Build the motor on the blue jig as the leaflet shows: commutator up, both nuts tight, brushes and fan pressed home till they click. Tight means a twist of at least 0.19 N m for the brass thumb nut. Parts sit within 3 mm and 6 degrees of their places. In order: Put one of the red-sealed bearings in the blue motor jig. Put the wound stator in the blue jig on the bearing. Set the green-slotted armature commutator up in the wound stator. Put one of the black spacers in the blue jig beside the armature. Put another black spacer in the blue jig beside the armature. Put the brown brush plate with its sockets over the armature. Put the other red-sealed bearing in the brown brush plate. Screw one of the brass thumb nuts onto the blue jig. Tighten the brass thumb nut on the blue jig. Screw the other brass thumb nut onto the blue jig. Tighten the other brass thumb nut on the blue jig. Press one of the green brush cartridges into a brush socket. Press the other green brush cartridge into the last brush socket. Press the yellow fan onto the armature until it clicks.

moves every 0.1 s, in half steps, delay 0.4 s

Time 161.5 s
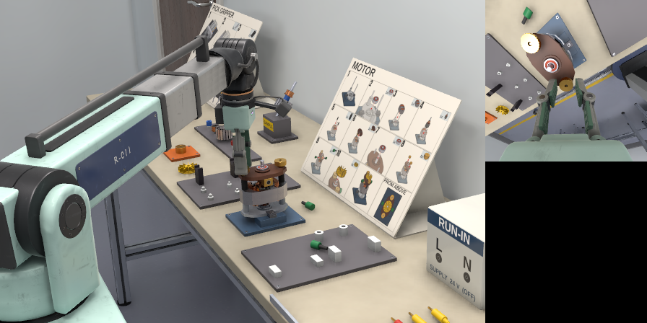C521 R492656642501600501481501402033e481600619

hold
hold
R500500500500522502500
R500500500500564502500
R500500500502602502500
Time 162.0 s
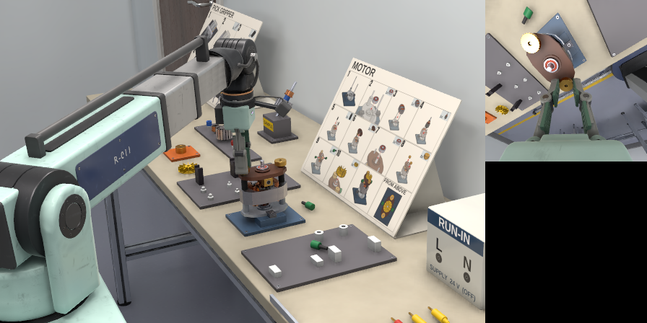C521 R492656642501600501481501402024e481600619

R500500500502626502500
R500500500502634502500
R500500500502638502500
R500500500502640502500
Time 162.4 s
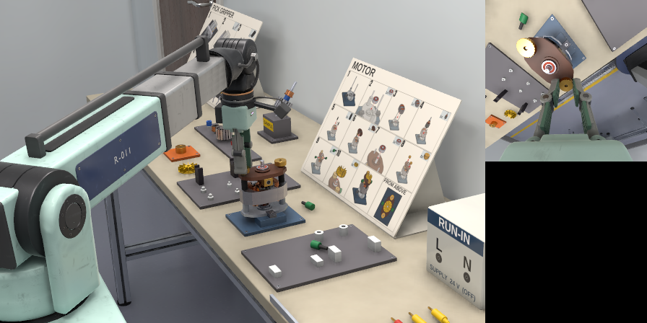C521 R492656642501600501463501407024e481600619

R500500500500640502500
R500500500500640502500
R500500500500640502500
R500500500502640502500
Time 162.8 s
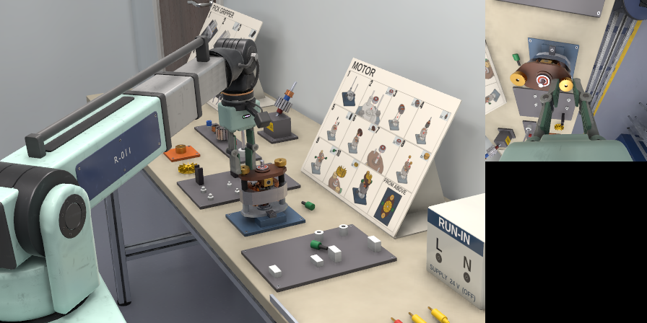C521 R492656642501600501411501455024e481600619

R500500500502640502500
R500500500502640504500
R500500500502640504500
R500500500502640504500
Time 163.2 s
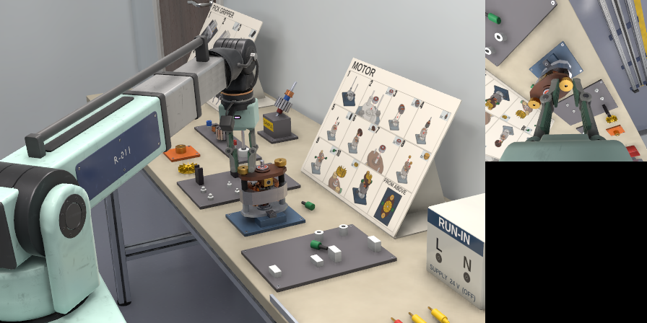C521 R492656642502600501404501530024e481600619

R500500500502640502500
R500498500502640502500
R500498500502642502500
R500498500502642500500
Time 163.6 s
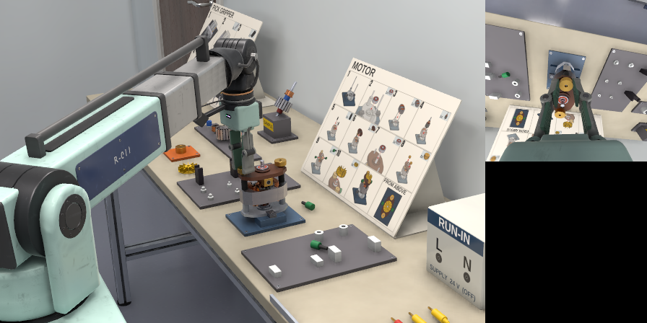C521 R492656642501600500452500587024e481600619

R500500500502642500500
R500500500502618500500
R500500500502578500500
hold
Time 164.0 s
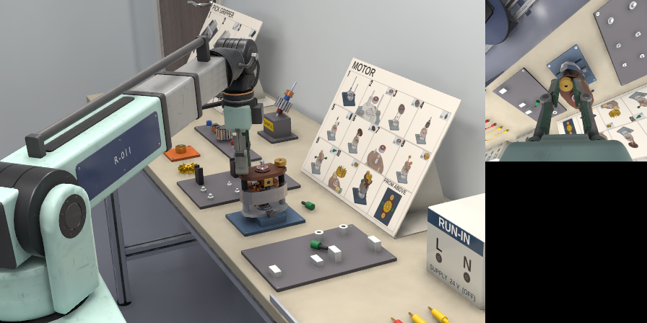C521 R492656642500600501526499597024e481600619

hold
R500500500500506500500
hold
hold
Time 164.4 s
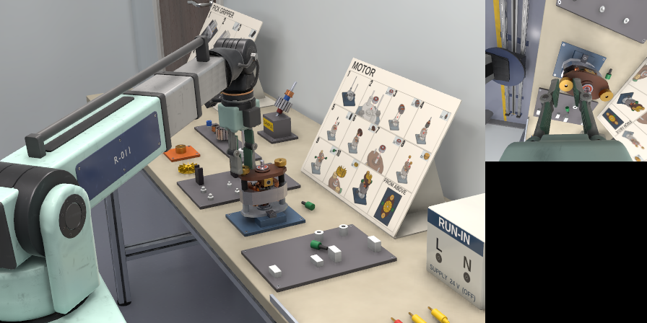C521 R492656642501600501575499567024e481600619

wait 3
R500502500
hold
hold
R500502500500520500500
R500502500500538502500
R500502500500538502500
hold
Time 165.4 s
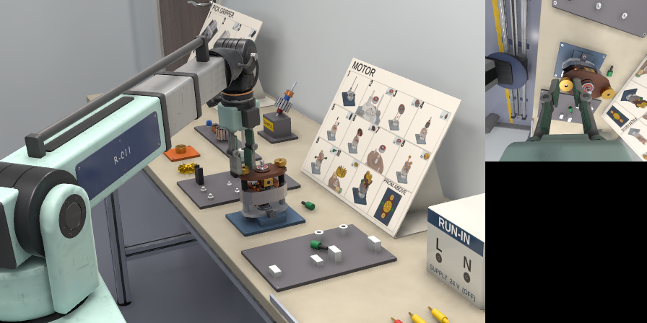C521 R492656642501600501577498563024e481600619

hold
hold
hold
hold
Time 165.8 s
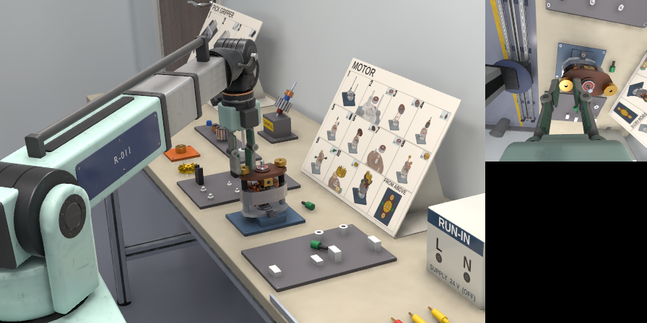C521 R492656642501600501585499553024e481600619

R500502500500502500510
hold
hold
hold
hold
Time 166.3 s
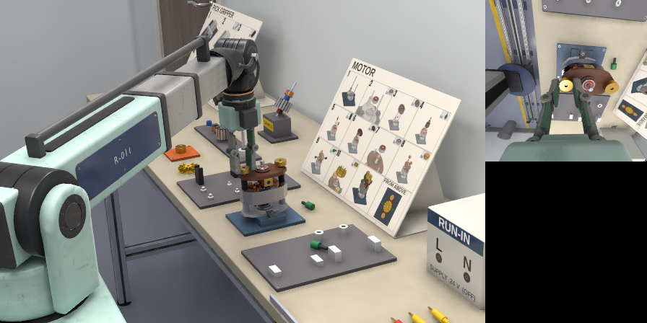C521 R492656642501600501587499549024e481600619

R500498500
R500490500
R500472500
R503462496
R512464486498498498500
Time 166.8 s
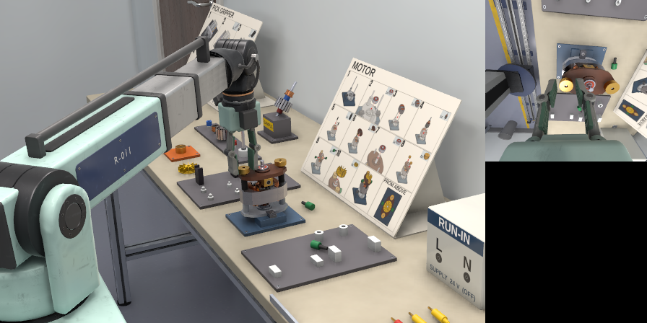C521 R492656642501600501588499548034e481600619

R528476468496492497500
R549494445493488495500
R565510425489482491500
R578524413487476490500
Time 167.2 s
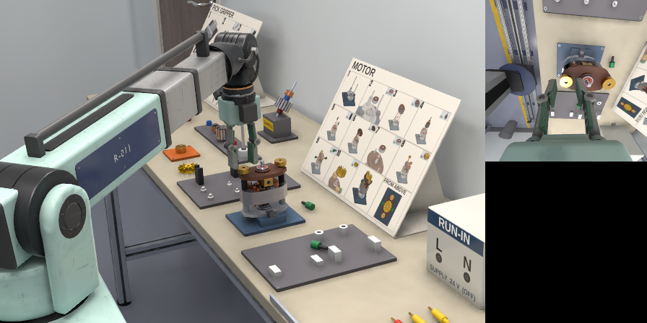C521 R492652642501600501588499548034e481598619

R583532409484472488500
R583540407482470486500
R577548412482470486500
R569556423482472486500
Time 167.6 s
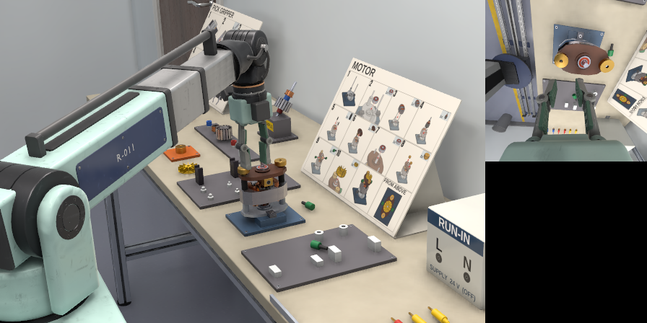C521 R500651633504600497584498554034e485596614

R556564436484476488500
R544572452487480490500
R530572466489484493500
R518564480493488495500
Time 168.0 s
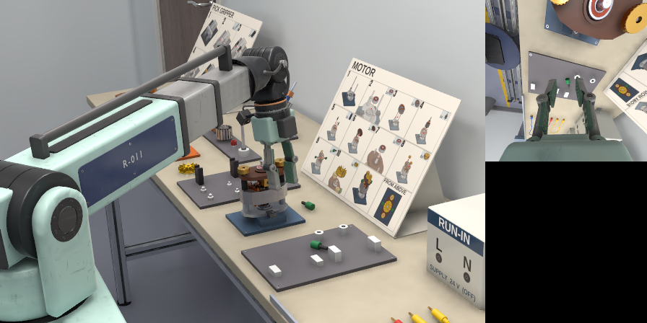C521 R513658619512599489574498567034e492601605

R511546489
R503528496498496498500
R502514498
hold
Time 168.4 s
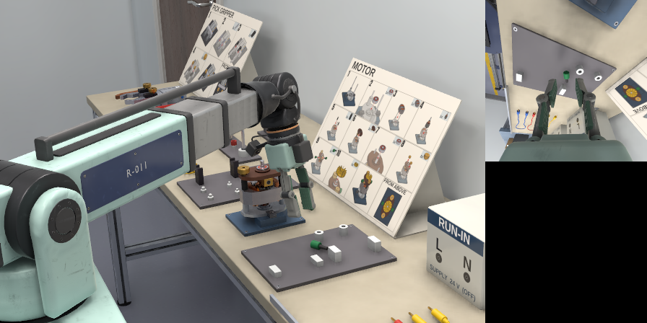C521 R520669611518597484566500575034e495611600

hold
hold
hold
hold
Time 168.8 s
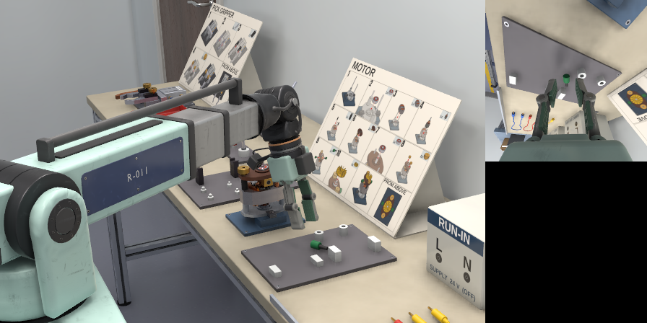C521 R521673610520597483564500577034e495617599

R500500500500500498488
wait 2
R500500500500500500500
R502508500
R505526495
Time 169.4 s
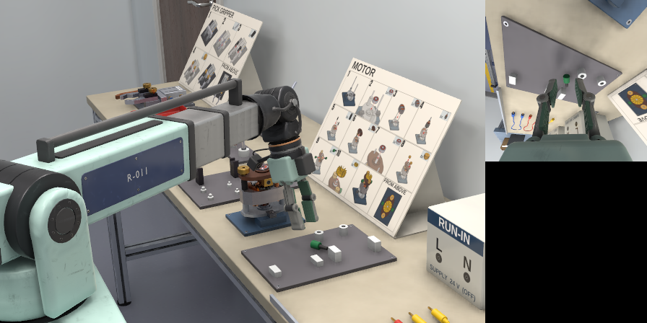C521 R521674610520597483564500577026e495617599

R509540493
R511546493500502500500
R511542493
R509536493
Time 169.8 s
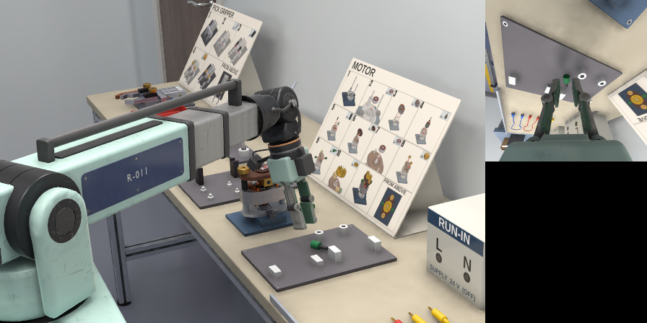C521 R521674610520596483564500577022e495617599

R505526495
hold
hold
hold
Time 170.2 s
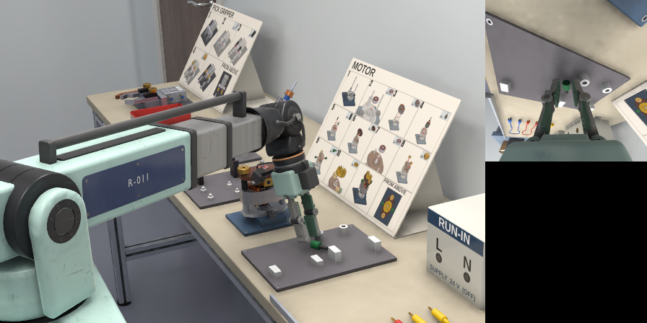C521 R522681609520596483565500576022e497623598

hold
R500500500500500500478
hold
hold
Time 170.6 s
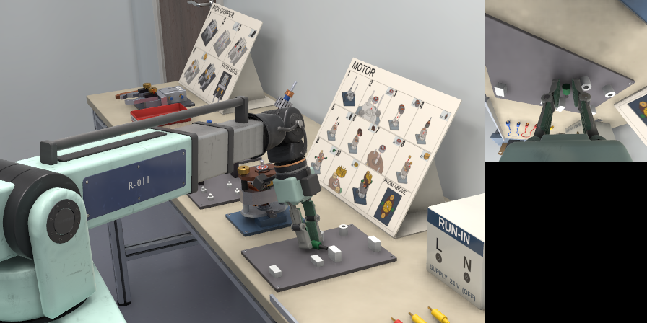C521 R523684608520596483565500576022e497625598

hold
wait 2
R500498500
R500482500
R500462500
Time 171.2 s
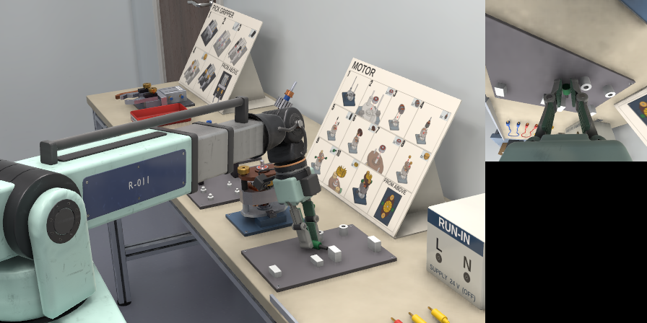C521 R523684608520596483565500576015e497625598

R500434500500502500500
R500410500500506500500
R500388500500510500500
R500374500500512500500
R498374502500514500500
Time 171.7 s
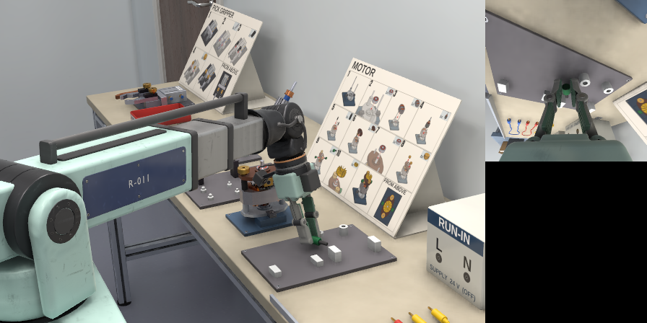C521 R523680608520597483565500576015e497623598

R495382507500514500500
R489398522500516500500
R481416539500516500500
R469440560500516500500
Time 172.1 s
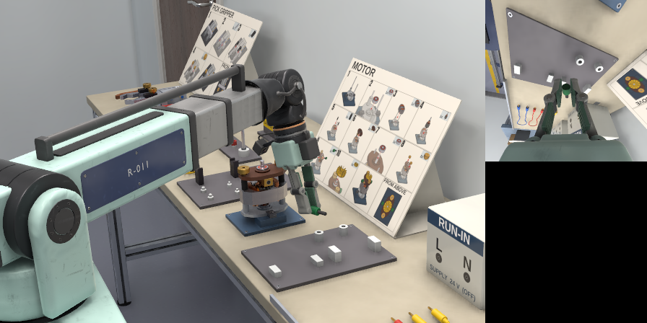C521 R523663608519597482568500573015e498610598

R460462580500516500500
R450480599500518500500
R444490612500520500500
R439496621500520500500
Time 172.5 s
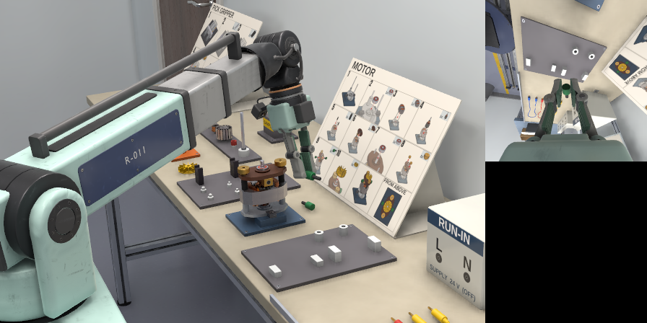C521 R521646612518597481574499567015e497595601

R435500625500520500500
R435500625500520502500
R435502625500520502500
R440506616500520502500
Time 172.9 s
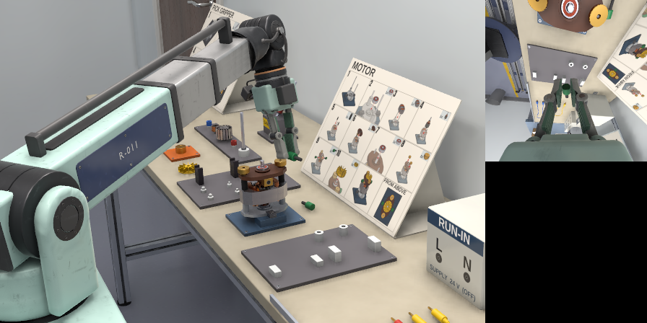C521 R513643627516596479581499559015e493591615

R445514606500518500500
R455530588500514500500
R462550569500512500500
R476574547500510500500
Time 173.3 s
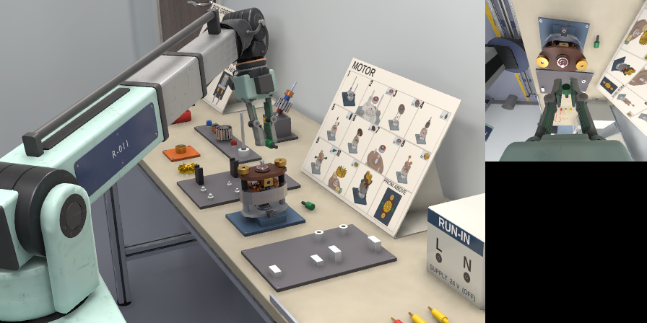C521 R503643647513596477587500550015e486591635

R485588528502510500500
R492584515502508500500
R497568506
R498544502500504500500
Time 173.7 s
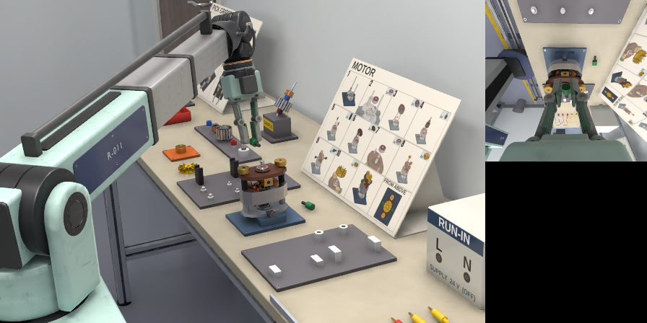C521 R496648661511596476591500542015e481594651

R500524500
hold
hold
hold
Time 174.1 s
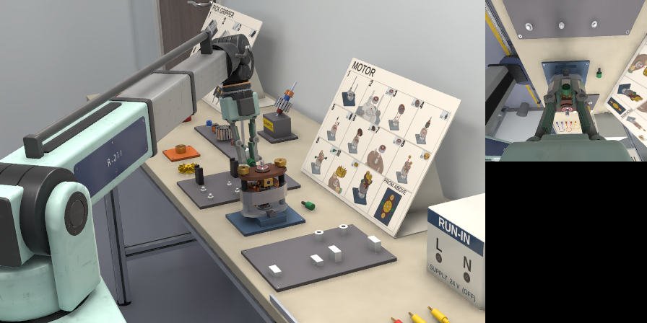C521 R495661664511596476592499539015e480605654

hold
hold
R501502496504500501500
R505502491506502503500
R506502487
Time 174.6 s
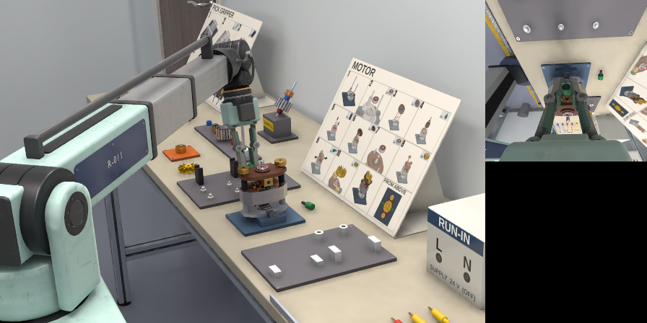C521 R495663664510596476593500538015e480608654

R506500485
R504500485
R506500483
R506500483
R508500481
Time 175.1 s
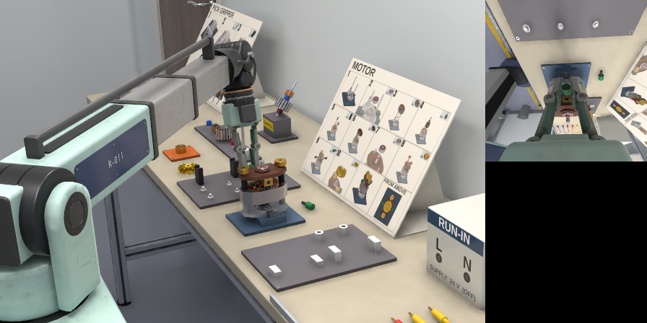C521 R495663663509597478593500537015e481608652

R509500477
R509500479
R506502483
hold
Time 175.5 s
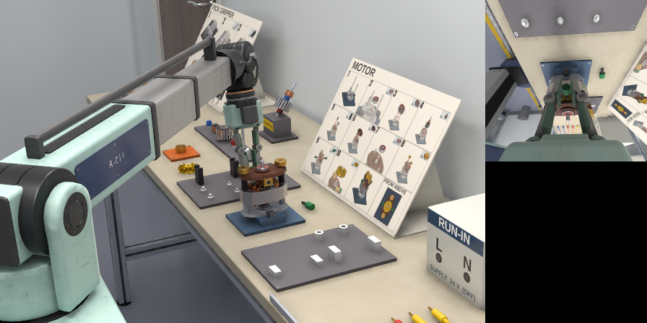C521 R496663661509597479593500537015e482608650

R501502496
R498502502
R499502504
hold
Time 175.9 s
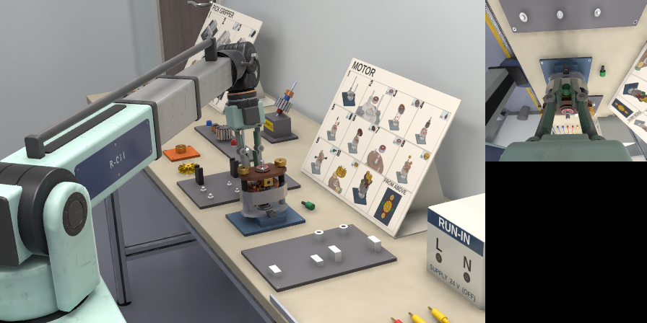C521 R497663659509597479593500537015e483607647

hold
hold
hold
R499500504502500500519
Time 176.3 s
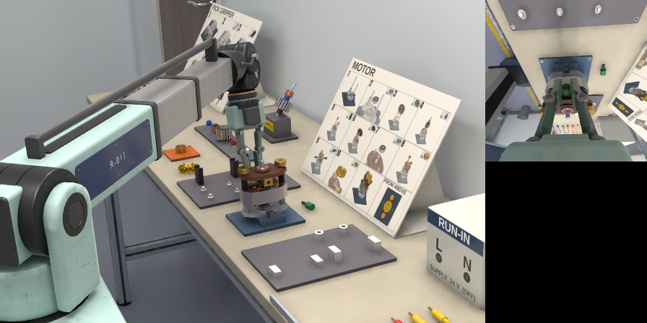C521 R497663658509597478593500537015e483608647

hold
hold
hold
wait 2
R499492504
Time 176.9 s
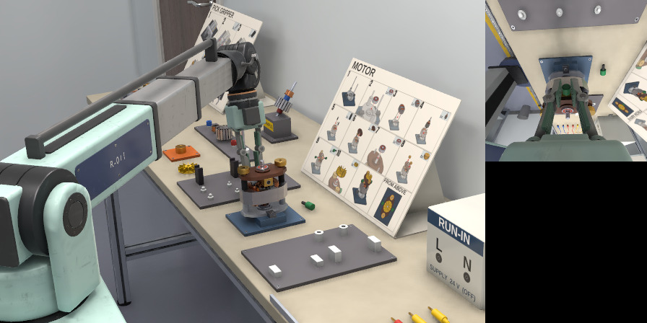C521 R497663658509597478593500537023e482608648

R494474513
R498456516502498502500
R511440511504496503500
R536438499511494507500
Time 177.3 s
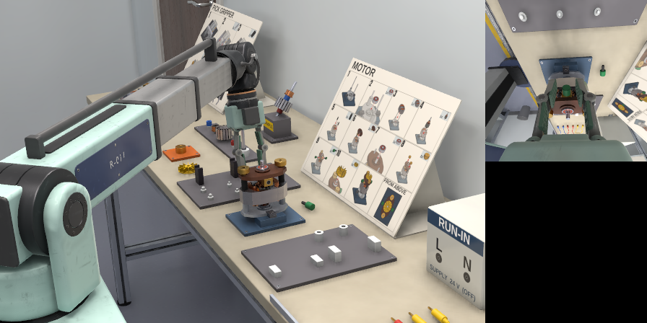C521 R497663659509597479593499537034e482608648

R567448487515492510500
R594466480522488513500
R616482475528484515500
R621500472530484516500
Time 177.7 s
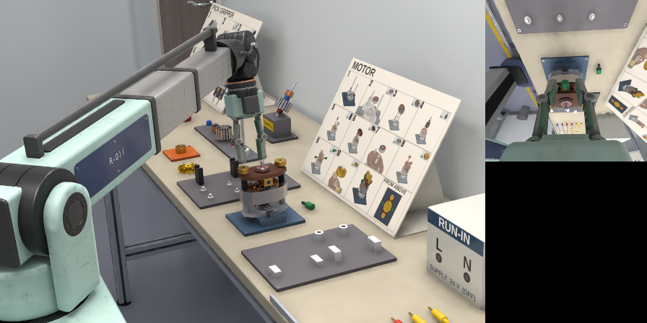C521 R497656661508598480592500538034e483603649

R614514473530484516500
R594534478530486514500
R571556485528486515500
R547580490526486513500
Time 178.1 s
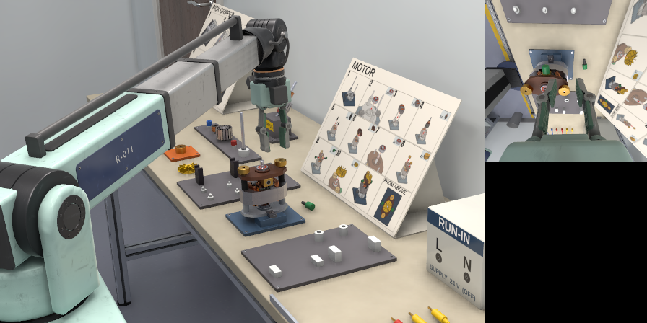C521 R512651658502600493590501544034e496596642

R528600496526488513500
R512602498522490511500
R504588499517492508500
R502562500511494505500
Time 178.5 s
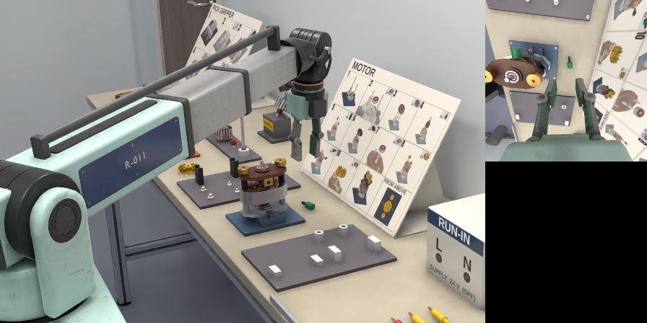C521 R526657654493599508586502552034e515600630

R500538500
hold
hold
hold
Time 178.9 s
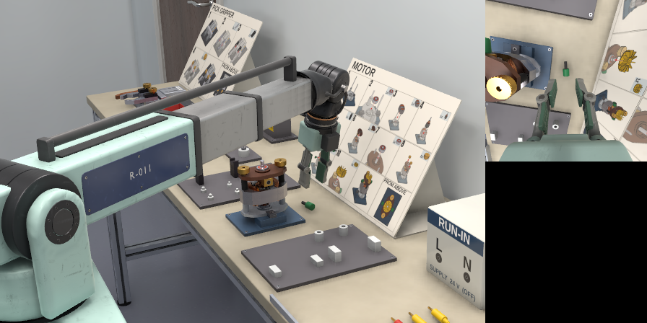C521 R529672654486597519582500557034e521614624

hold
hold
hold
R498518500
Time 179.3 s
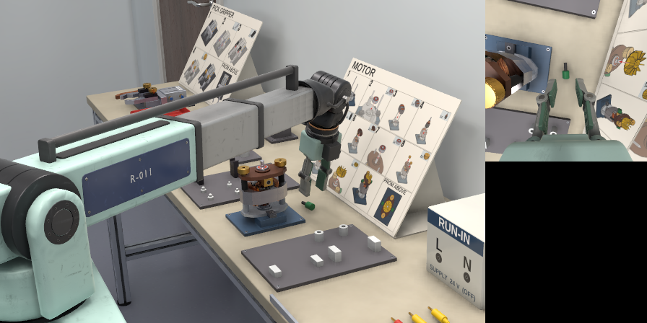C521 R529675654486597521582500557034e522618623

R496536502
R496548502
R497548504
R498540502
R498534502
hold
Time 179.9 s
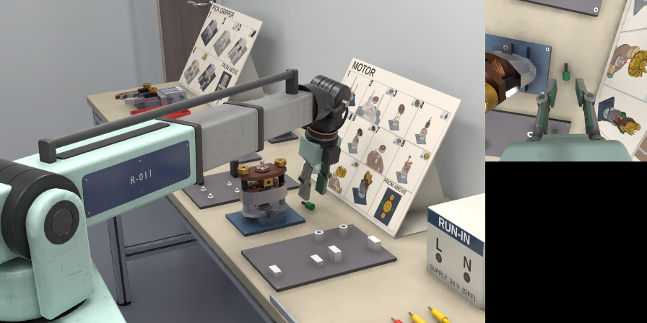C521 R528678654486597520582500557034e522620623

hold
R500504500
hold
hold
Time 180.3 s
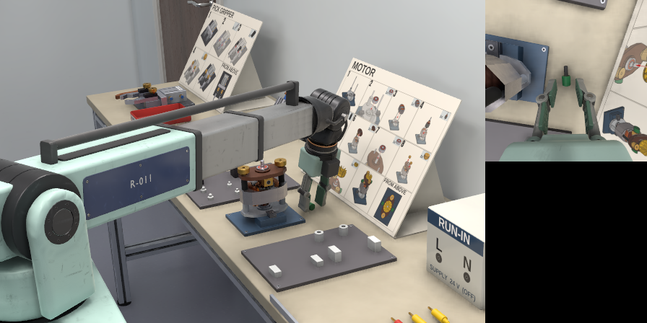C521 R528685655486597520582500557034e521626623

hold
R500500500500500500466
hold
hold
hold
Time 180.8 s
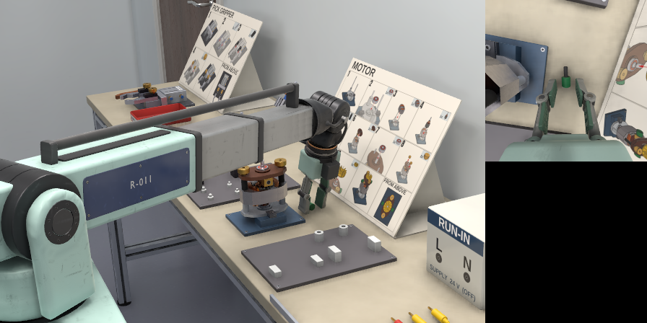C521 R528686655486597520582500557034e521628623

R500498500
R500482500
R500462500
R500432500500502500500
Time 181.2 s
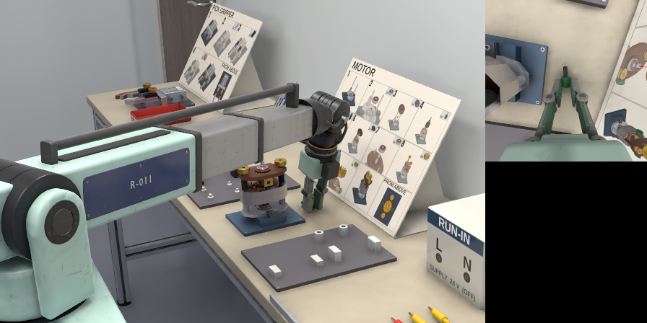C521 R528686655486597520582500557015e521628623

R500406500500506500500
R498384498500508502500
R498372496500510502500
R493370491500510502500
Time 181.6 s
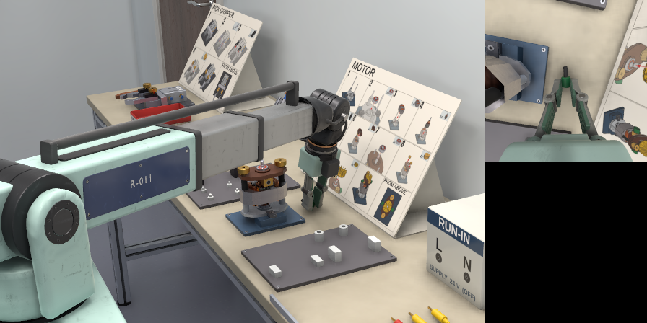C521 R528683655486597520582500557015e521626623

R488376481500512500500
R476394471500512500500
R466412458500510500500
R457436445500510500500
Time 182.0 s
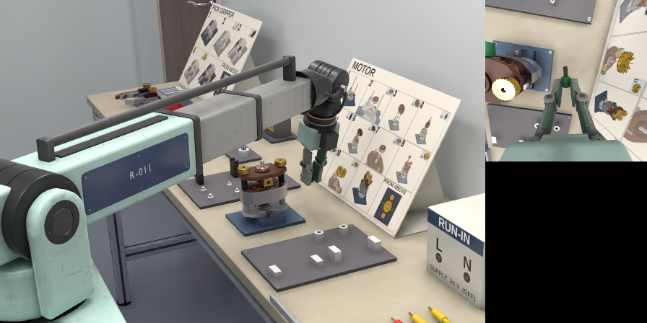C521 R528667655486597521584500554015e521611623

R451458436500510500500
R444482426500510500500
R442504423500510502500
R444528426500510502500
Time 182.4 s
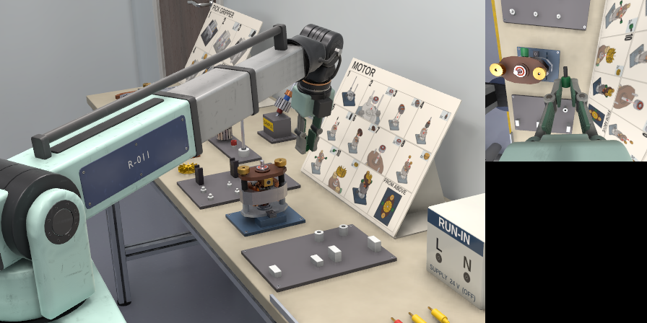C521 R525649651487597522587500549015e517596618

R451550434500510502500
R461572448500508500500
R471586463500506500500
R483582478500506500500
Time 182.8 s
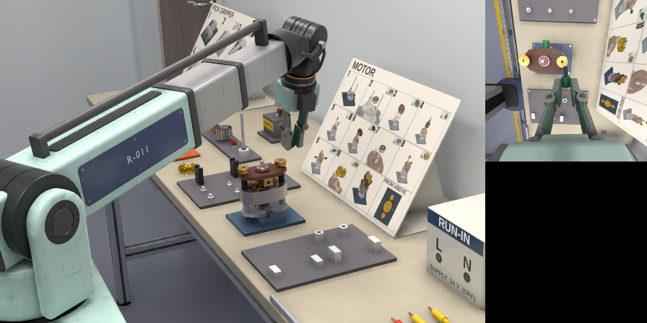C521 R517644640489597523590500544015e508592607

R490568487
R497544494
hold
R500510500
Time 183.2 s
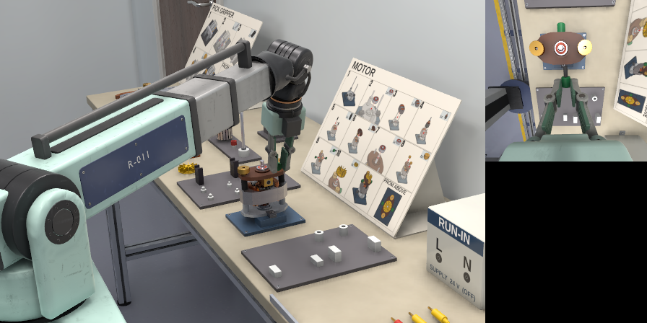C521 R510654631489597524592500540015e501600597

hold
hold
hold
hold
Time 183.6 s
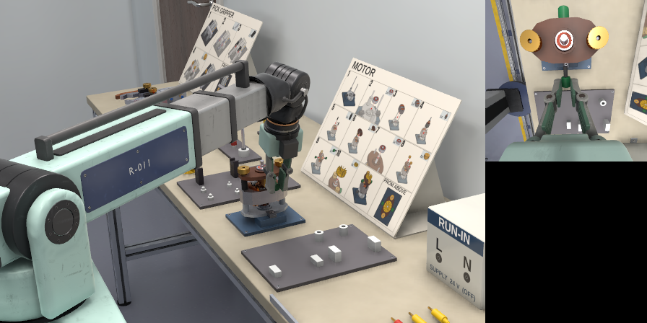C521 R509663629490597524592501538015e500608596

R499500504
R495500509498502498500
R494500513
R494500513
R496500513
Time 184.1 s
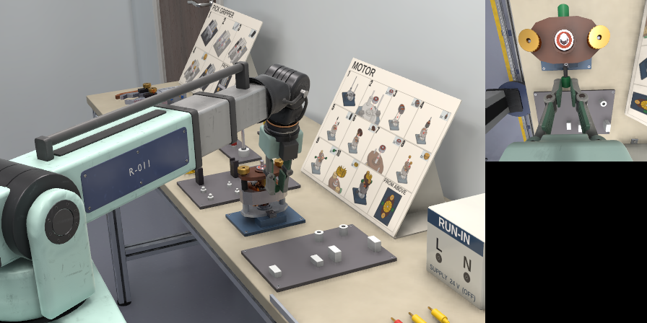C521 R509663629490597524592500538015e500608596

R494500515
R494500517
R492500519
R490500519
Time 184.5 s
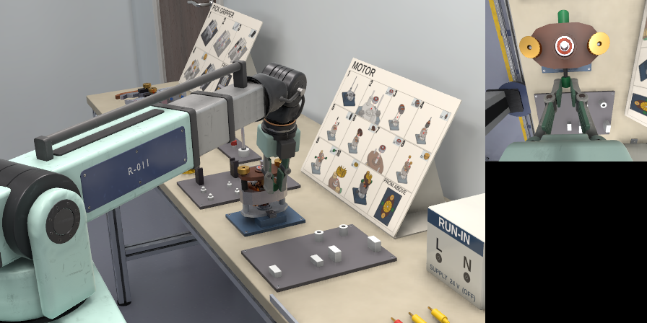C521 R508663631491597523593500537015e499608598

R490500519
R492500517
R496500513
R499500504
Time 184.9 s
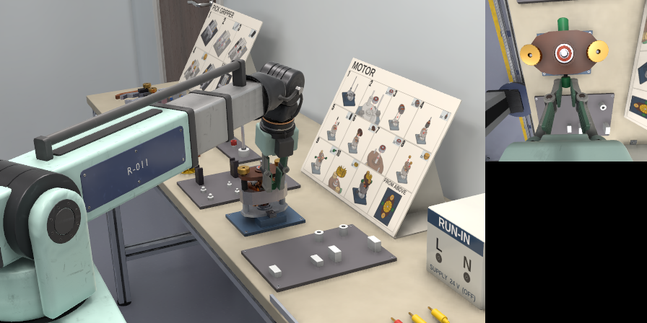C521 R507663633491597523593500537015e498608600

R501500496
hold
R501500496
hold
